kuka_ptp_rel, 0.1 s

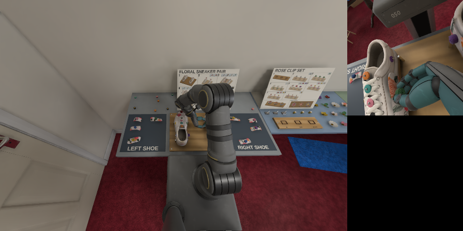R joints -6 43 12 104 -40 75 -85, 388 -46 894, 14 -92 -38, -73 16 -67, 10, tips 13 28 104, 20 51 105, 5 51 105. Torso joints 576. Base. Head 0 56. Camera 11 159 1536, 56 0 -83, 0 -100 0

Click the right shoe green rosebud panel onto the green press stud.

PTP_REL {A1 0.26, A2 0.17, A3 -0.21, A4 -0.02, A5 -0.25, A6 -0.31, A7 -0.19}
GRIP(0.0)
